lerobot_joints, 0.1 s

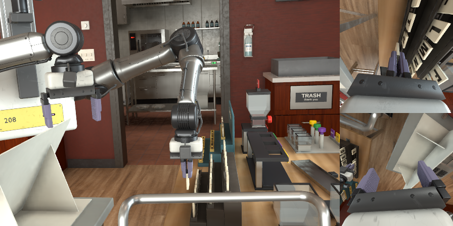R joints 103 6 -84 72 -80 101 -112, 552 45 358, 0 0 -100, 0 -100 0, 94. L joints -51 127 21 111 102 -50 5, 457 386 125, 0 0 -100, 57 82 0, 5. Torso joints 280. Base. Camera 1329 -110 508, -87 45 -19, 46 88 -5
{"right_j1.pos": 102.8, "right_j2.pos": 5.6, "right_j3.pos": -84.0, "right_j4.pos": 72.3, "right_j5.pos": -79.8, "right_j6.pos": 100.6, "right_j7.pos": -111.7, "right_grip.pos": 100, "left_j1.pos": -51.4, "left_j2.pos": 127.2, "left_j3.pos": 21.4, "left_j4.pos": 110.9, "left_j5.pos": 101.7, "left_j6.pos": -49.8, "left_j7.pos": 5.4, "left_grip.pos": 5, "t1.pos": 280.2, "forward.pos": 0.0, "left.pos": 0.0, "turn_left.pos": 0.0}

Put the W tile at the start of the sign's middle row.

{"right_j1.pos": 102.8, "right_j2.pos": 5.6, "right_j3.pos": -84.0, "right_j4.pos": 72.3, "right_j5.pos": -79.8, "right_j6.pos": 100.6, "right_j7.pos": -111.6, "right_grip.pos": 100, "left_j1.pos": -43.5, "left_j2.pos": 119.2, "left_j3.pos": 14.5, "left_j4.pos": 116.3, "left_j5.pos": 97.0, "left_j6.pos": -52.1, "left_j7.pos": 4.0, "left_grip.pos": 0, "t1.pos": 280.3, "forward.pos": 0.0, "left.pos": 0.0, "turn_left.pos": 0.0}
